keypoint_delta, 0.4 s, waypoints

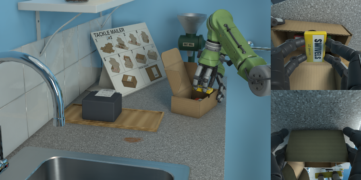R 292 499 1524, -33 84 -44, 82 3 -57, 104, tips 19 -60 147, 18 60 147, -18 63 146, -18 -62 146. L 262 432 1421, -17 98 6, -48 -3 -87, 34, tips 18 24 146, 18 -27 146, -18 -26 146, -18 25 146. Base. Camera 532, 0 30 95, 100 -1 0

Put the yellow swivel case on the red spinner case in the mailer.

R499500500497500503505500498i500500500m500456499r500544499 L469548525528504509519501481t500485494i501524492m501525491r501478493 B500500500
